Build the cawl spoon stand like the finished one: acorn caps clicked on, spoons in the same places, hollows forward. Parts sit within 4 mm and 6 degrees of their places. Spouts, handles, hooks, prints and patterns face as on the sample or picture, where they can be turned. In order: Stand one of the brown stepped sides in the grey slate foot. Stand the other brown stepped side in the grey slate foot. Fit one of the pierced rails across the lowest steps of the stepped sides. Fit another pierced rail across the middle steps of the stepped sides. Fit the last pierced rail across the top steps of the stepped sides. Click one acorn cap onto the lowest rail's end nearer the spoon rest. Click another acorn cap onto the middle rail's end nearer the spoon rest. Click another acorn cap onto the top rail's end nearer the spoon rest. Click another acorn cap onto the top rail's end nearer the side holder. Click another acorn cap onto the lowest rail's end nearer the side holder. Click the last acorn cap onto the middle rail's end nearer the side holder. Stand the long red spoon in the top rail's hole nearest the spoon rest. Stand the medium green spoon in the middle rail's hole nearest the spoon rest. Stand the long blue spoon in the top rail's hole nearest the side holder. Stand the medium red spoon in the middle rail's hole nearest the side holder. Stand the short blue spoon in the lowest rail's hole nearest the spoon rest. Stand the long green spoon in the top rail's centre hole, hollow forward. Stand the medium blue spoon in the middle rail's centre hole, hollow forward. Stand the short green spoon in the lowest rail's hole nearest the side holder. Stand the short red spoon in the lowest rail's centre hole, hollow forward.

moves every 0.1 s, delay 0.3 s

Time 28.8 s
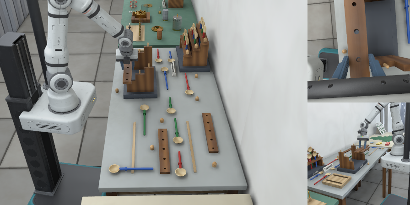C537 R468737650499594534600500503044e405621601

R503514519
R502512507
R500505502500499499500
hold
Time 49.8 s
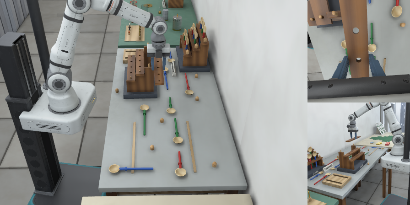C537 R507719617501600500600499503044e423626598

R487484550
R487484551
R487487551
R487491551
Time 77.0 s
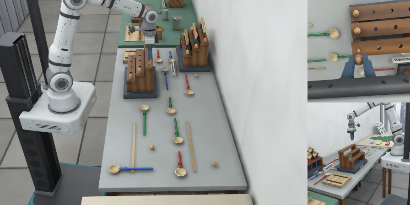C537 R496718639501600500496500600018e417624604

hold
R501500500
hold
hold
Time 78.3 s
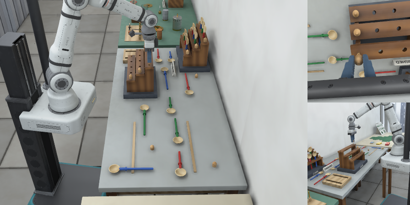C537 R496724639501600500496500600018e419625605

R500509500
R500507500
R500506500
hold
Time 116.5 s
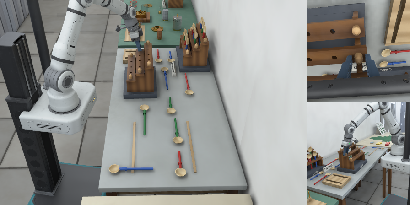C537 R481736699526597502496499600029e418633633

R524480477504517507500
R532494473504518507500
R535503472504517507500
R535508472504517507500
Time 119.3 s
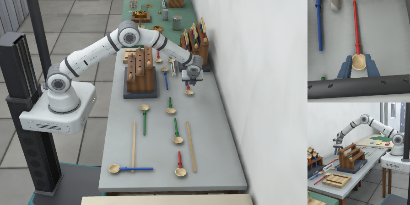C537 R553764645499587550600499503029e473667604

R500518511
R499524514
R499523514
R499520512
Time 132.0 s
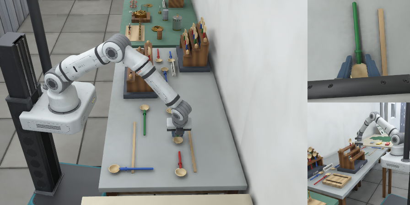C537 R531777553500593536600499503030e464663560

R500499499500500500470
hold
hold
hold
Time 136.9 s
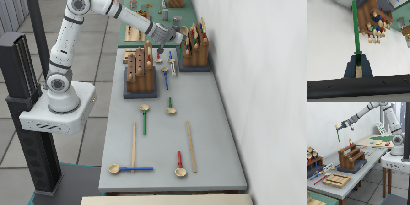C537 R540690646556542571424493564011e423626595

hold
hold
B499500496
B498500490
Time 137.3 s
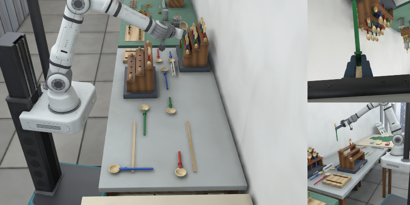C537 R540687649557539572422500562011e423625596

R499500500 B496500481
B494500470
R500500499 B492500460
B490500450
R500500499 B488499440
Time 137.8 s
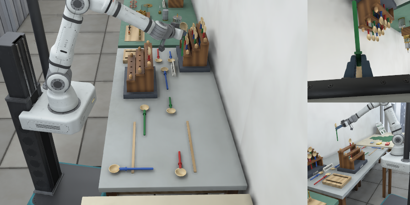C537 R540687648558539571423500563011e422625596

B487499432
R500499499 B486498423
B484498413
R500500499 B483498404
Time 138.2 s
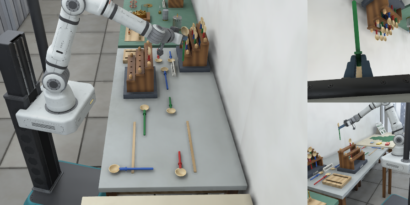C537 R541687631565539565430500571011e417625592

R499500500 B482497395
B481497386
B480497376
R499500500 B480496369
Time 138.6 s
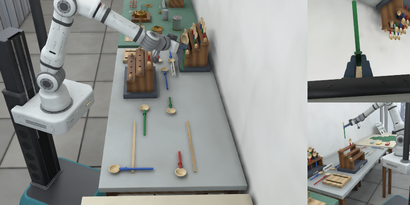C537 R539687610573539555440500580011e411626588

R500500498500501500500 B480495363
B479496354
B479496350
B480494353
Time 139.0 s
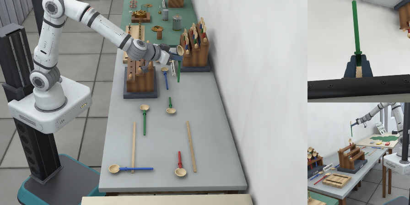C537 R529687576584539538459500591011e399625583

B479495353
R500500501 B477496351
B479491359
B479490361
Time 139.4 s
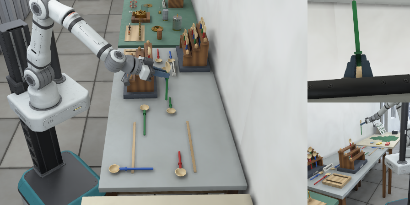C537 R515687544590539518481500598011e390625579

B476493360
B478489369
B481486379
R498501496 B480488379
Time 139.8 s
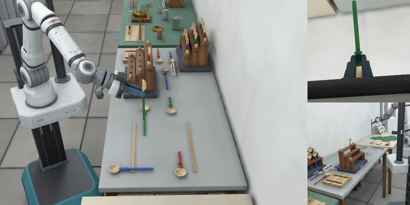C537 R489687510592539494506499600011e379625578

R503499504 B480487383
B483484396
R498501497500500500500 B484484401
R501500501 B485484407
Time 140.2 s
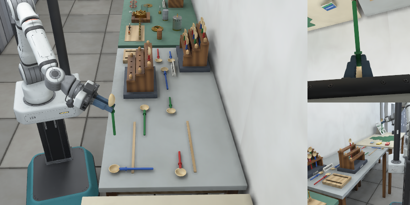C537 R459687488588539472530500595011e366625579

B488482420
B490481431
R501501500 B492481442
R503500502 B494480455
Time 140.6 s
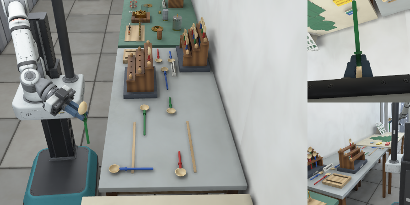C537 R439687478583539460543500590011e361625581

B496479468
R501500500500499500500 B494479477
B487479483
B477479485
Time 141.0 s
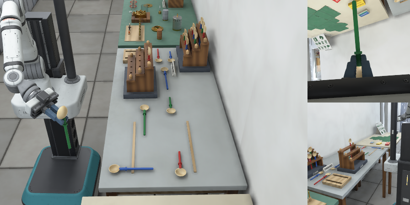C537 R424687472579539452552500585011e356625582

B468480483
B461481482
B455482481
B449483481
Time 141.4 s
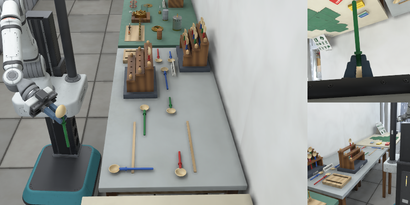C537 R424687477579539452552500586011e356625588

B446483481
B446484481
B447485481
B450486481
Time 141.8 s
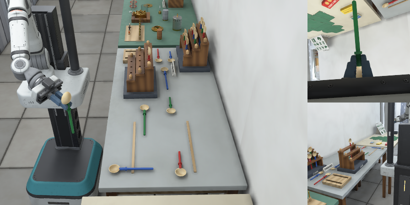C537 R424687500579539452552500586011e357625613

R501500501 B456486481
R501500500 B463487481
B471487481
B481487481
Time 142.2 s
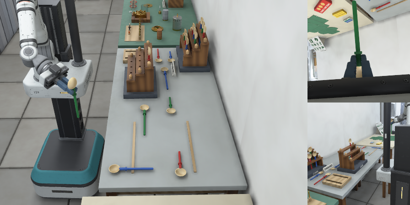C537 R425687520579539452552500586011e358625630

B492487482
B495487487
B491488505
B483488522
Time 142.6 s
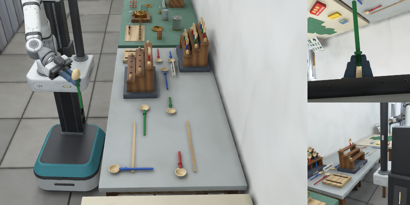C537 R426687533579539452552500586011e358625643

B475489535
R500500501 B468490546
R502500501 B464490558
B460491567
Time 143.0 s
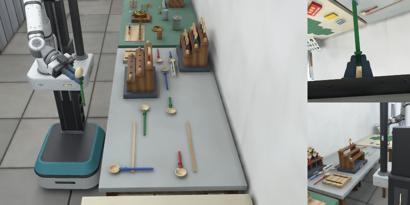C537 R432687543581539456548500588011e360625652

R500499501 B457493575
B456493584
B457494589
R501500501 B460495588
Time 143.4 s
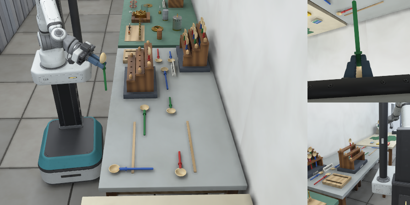C537 R451687571586539468535500594011e364625666

B463495584
B468495575
R498499499 B475497562
R502503497 B480496547
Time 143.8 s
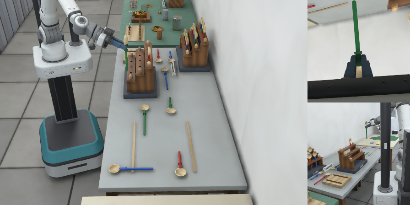C537 R472687614591539486515500599011e367625690

B486495528
R496498498 B494496514
R501501496
R501501497
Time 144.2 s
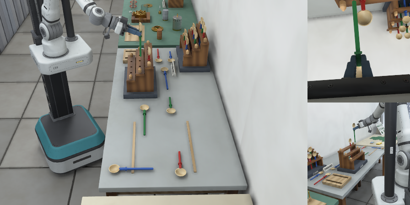C537 R486687649592540502498500600011e369625706

hold
hold
hold
hold
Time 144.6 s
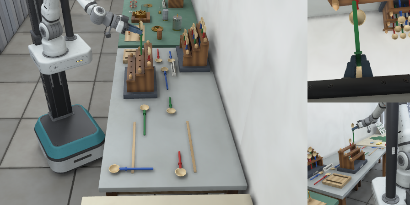C537 R486687651592539504496500600011e369625707

hold
hold
hold
R496506500 B500500500
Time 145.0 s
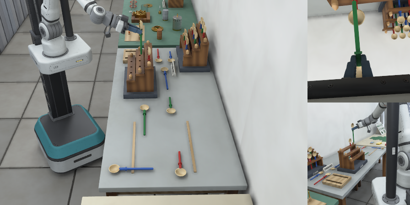C537 R486687652592539504496500600011e369625707

R492513500
R494517499
R497516500
R499510501499501500500
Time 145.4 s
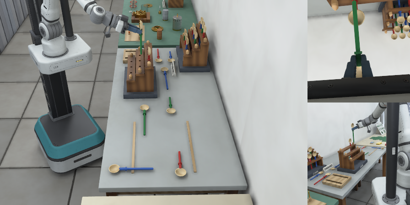C537 R485688652592539503496500600011e369625707

hold
R499500500500500500500
hold
hold
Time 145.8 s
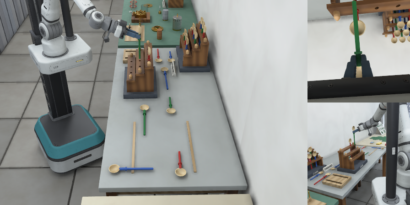C537 R484694652592539503497501600011e370626706

R500508500
R500516501500501499500
R501521501
R500520501
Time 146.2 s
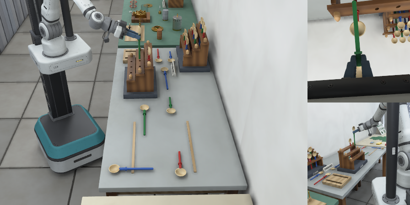C537 R484694652592539503497500600011e370626706

R500516500
R499512500
R500511500
R500512500
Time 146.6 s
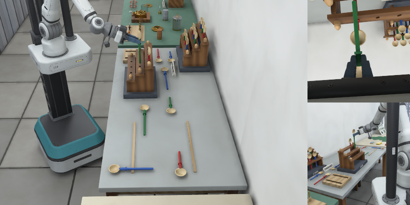C537 R484702652592538502498500600011e373628703

R500521500
R500531500
R500540500
R500542500
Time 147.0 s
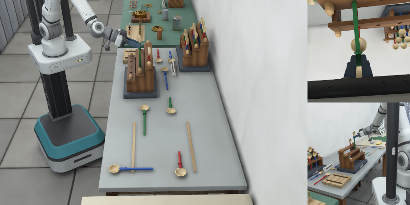C537 R484708652592538502498500600011e375629701

R499540500
R499536500
R500526500
R500514501
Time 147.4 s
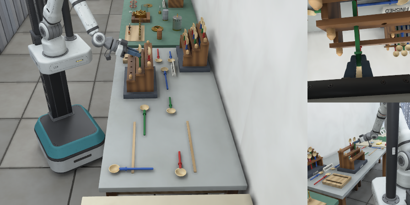C537 R484723652592538502497500600011e382634695

R500505501
hold
hold
R500500500500500501512
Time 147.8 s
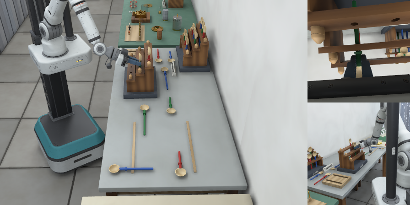C537 R484735652592538502498500600011e387639690

hold
R500500500500500500500
R500500500
hold
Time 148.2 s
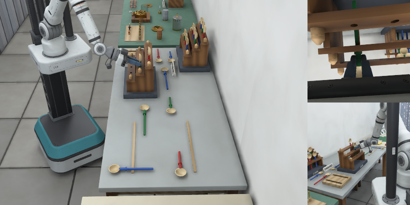C537 R484735652592539502498500600011e387639690

hold
R493497500
R482492500
R471490505500496504500
R464491515499490509500
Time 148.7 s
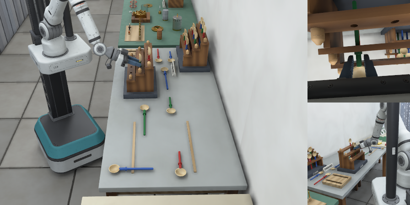C537 R484735652592539502497500600023e387639690

R463495526499487512500
R466500536498486513500
R470503542497486514507
R473504545496485514500
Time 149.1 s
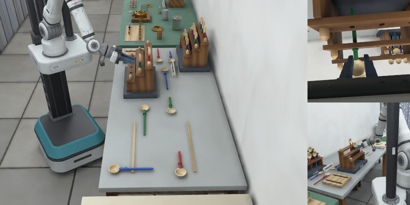C537 R473732655589544508491501600023e379634693

R477505547496485513500
R482505548496485513500
R490506549495485513500
R498506549494485513500
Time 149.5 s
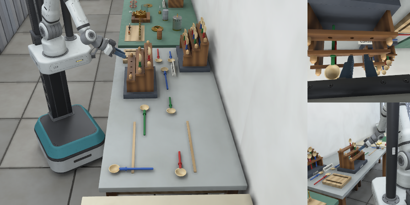C537 R458733674574563524468501595028e370626705

R508507546493486512500
R516507543492486511500
R521507539492485511500
R526507536492485511500
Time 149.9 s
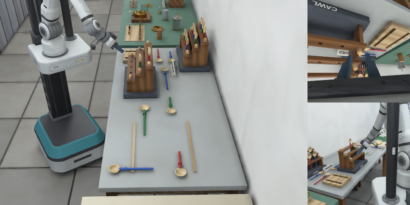C537 R455735692557576531451501587030e369624712

R529507533492486510500
R531507531491486509500
R532506530490486509500
R532506530490486508500
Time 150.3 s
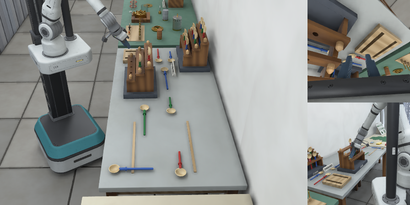C537 R464738709537588531434501575030e377626717

R533507530489486507500
R533507528489486507500
R536508524489486506500
R539509519488486506500
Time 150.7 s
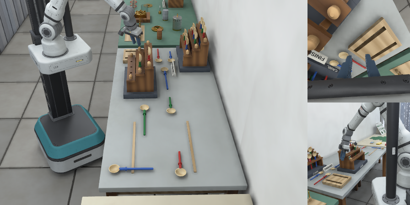C537 R480741725517596522418501557030e395634724

R540512508488486505500
R541514495488487504500
R537515479488487503500
R530515467487486503500
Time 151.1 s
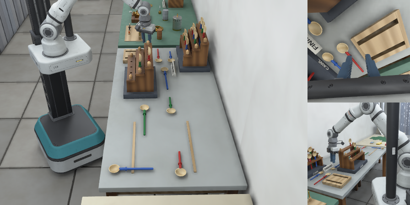C537 R495745734504600507408501539030e412647731

R523514459487486502500
R520513455487486501500
R519513454487486501500
R519514455486486500500
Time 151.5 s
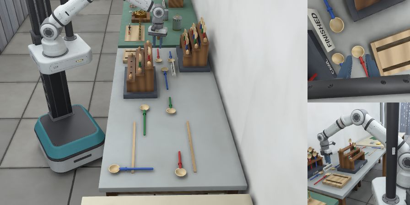C537 R509751726498600491402500522030e423658731

R515516462488488500500
R507519475493492499500
R502517488496496499500
R500509496
